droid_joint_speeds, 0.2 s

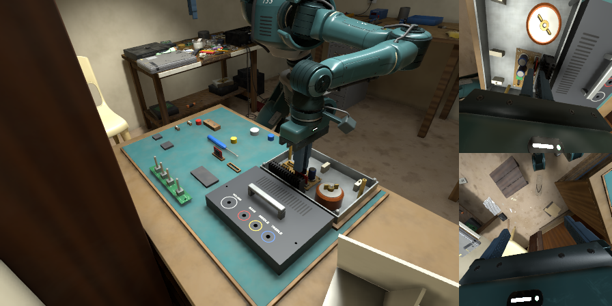R joints 139 52 -109 113 -55 97 -121, 357 -215 307, 0 0 -100, 0 100 0, 110. L joints 103 112 -103 99 -95 91 101, 241 612 78, 0 1 -100, 91 41 0, 9. Torso joints 358. Base. Camera 501 1058 477, -16 -80 -58, -97 24 -6

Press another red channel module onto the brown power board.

[0.00, 0.00, 0.00, 0.00, 0.00, 0.00, 0.00, 0.00, 0.06, -0.23, 0.18, 0.22, 0.08, 0.26, 0.43, 0.84, 0.001, 0.000, 0.000, 0.00]
